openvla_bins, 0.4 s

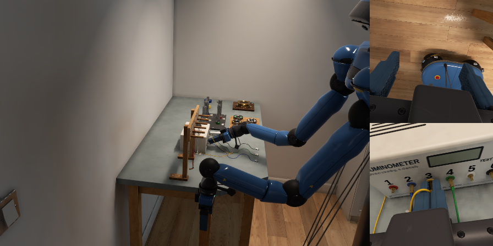R 154 107 2006, -89 36 30, 16 -37 92, 5. L 82 371 1307, -3 93 37, 25 -36 90, 94. Base. Camera 888, 3 -93 -37

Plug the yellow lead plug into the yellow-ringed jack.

132 129 128 128 128 128 1 128 128 128 128 128 128 255 128 128 128
